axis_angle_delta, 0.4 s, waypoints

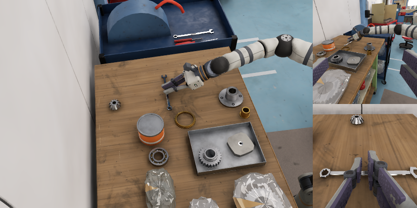R 710 -401 884, 89 -4 -46, -4 -100 1, 10. L 291 158 1081, 38 -92 -12, -92 -38 -4, 120. Camera 814 397 1840, -4 -61 -79, -99 14 -6

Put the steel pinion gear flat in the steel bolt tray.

right position: -8.0 -0.6 -0.3; rotation: 0.37 0.90 0.23 0.8; gripper: 1.0
left position: 0.0 0.0 0.0; rotation: 0.76 -0.01 0.65 0.1
